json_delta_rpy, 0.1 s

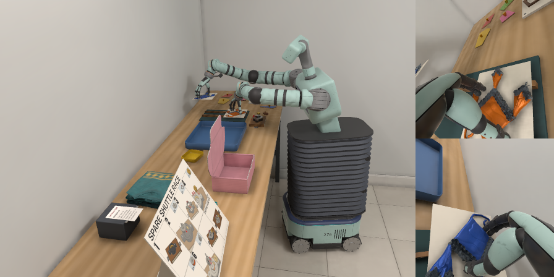R 728 -246 152, 0 0 -100, 85 52 0, 60, tips 13 6 104, 18 78 105, 4 80 105. L 522 -207 44, 0 0 -100, -52 85 0, 77, tips 13 5 105, 18 -84 106, 3 -84 105. Base. Camera 597 1988 821, 5 -91 -40, -100 -3 -6

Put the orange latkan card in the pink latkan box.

{"right": {"position": {"x": 0.4, "y": 0.2, "z": -0.3}, "grip": 0.56}, "left": {"position": {"x": -0.5, "y": 0.0, "z": -3.4}, "grip": 0.95}}
